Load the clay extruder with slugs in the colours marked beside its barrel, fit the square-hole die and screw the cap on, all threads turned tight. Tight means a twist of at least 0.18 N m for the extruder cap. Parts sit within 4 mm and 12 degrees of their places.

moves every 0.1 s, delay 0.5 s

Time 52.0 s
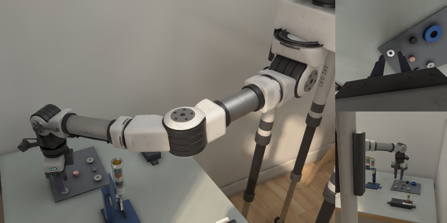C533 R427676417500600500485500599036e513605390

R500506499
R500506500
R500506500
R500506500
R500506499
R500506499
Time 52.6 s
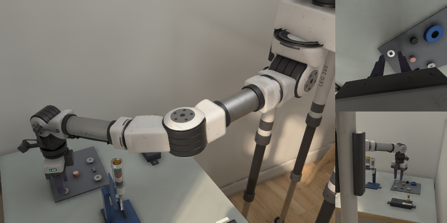C533 R427678417500600500485500599036e513606390

R500505500
R500505500
R500504500
R501503500
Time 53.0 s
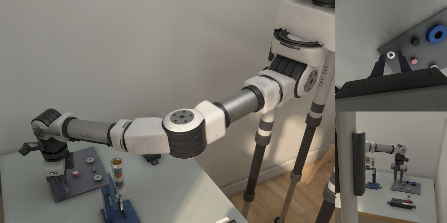C533 R427680417500600500485500599036e513607390

R500502501
R500503500
R500500500
hold
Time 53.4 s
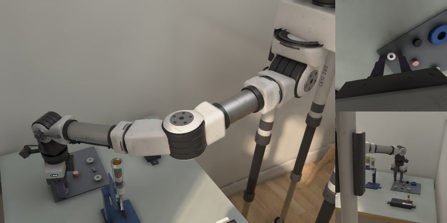C533 R427682417500600500485500599036e513608390

hold
hold
hold
hold
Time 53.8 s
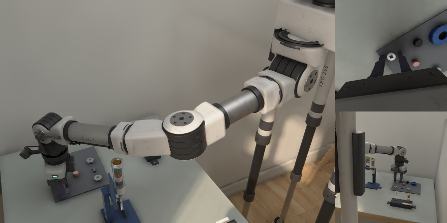C533 R427682417500600500485500599036e513608390

hold
hold
R500499500500500500494
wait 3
R500500500500500500494
hold
R500500500500500500494
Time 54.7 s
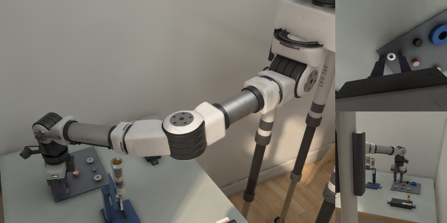C533 R427682417500600500485500599036e513608390

hold
R500500500500500500494
hold
hold
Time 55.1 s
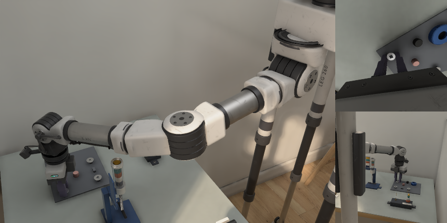C533 R427682417500600500485500599024e513608390

R500490500
R502477499
R507462497500499500500
R513455495500498500500
R522453492500498500500
R530455489
R534457487500498499500
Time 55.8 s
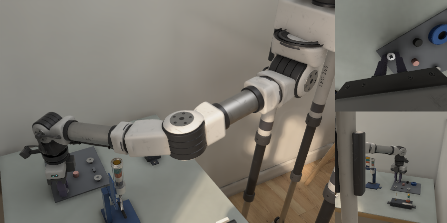C533 R427680417500600500485500599023e513606389

R535458487500498499500
R535458487500498499500
R536458486501498499500
R537459486501498499500
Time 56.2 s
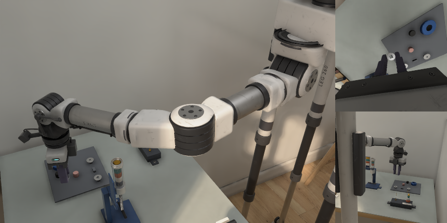C533 R434662414499600499483500599023e520596380

R537460486500498500500
R539462486500498500500
R541465485500498499500
R544474483500498499500e537491483
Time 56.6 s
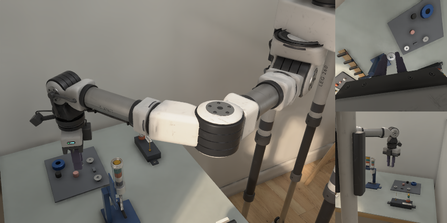C533 R448645409499600499480500598023e532587369

R543486483
R533502487500499499500
R519513492501499499500
R508516497
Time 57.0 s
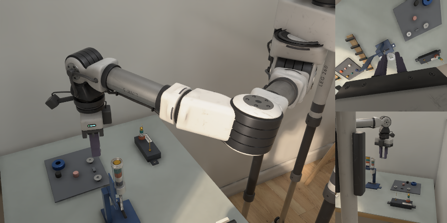C533 R463629403499600500478500597023e546579362

R502512499500499500500
R500506500
R500503500
hold
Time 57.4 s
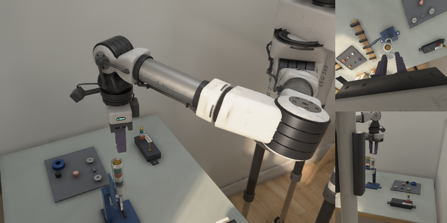C533 R477624398499600499476500597023e557579357

hold
hold
hold
hold
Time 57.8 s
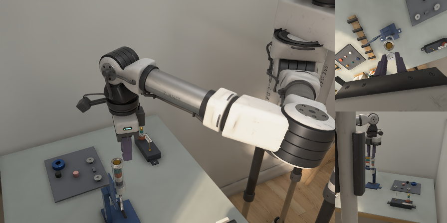C533 R479629397500600500475500597023e559581356

R498501499
R496501499
R495501499
R494500499
R494500498
R494500498
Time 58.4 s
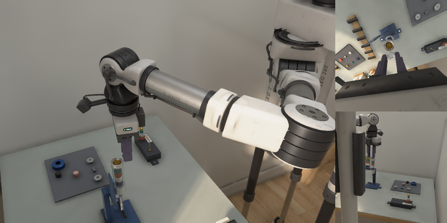C533 R479629397500600500475500597023e559581356

R494500498
R494501499
R495502499
R496504499
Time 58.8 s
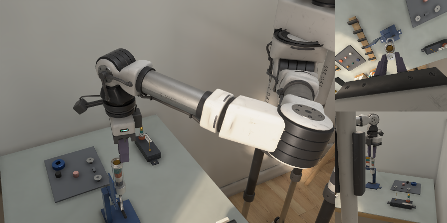C533 R476630396500600500475500597023e557582356

R496505499
R496505499
R497504499
R499503499
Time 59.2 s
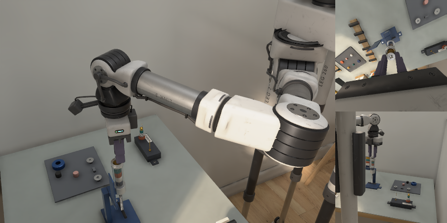C533 R474630396500600500475500597023e556582357

R500503500
hold
R500502500
R500500500
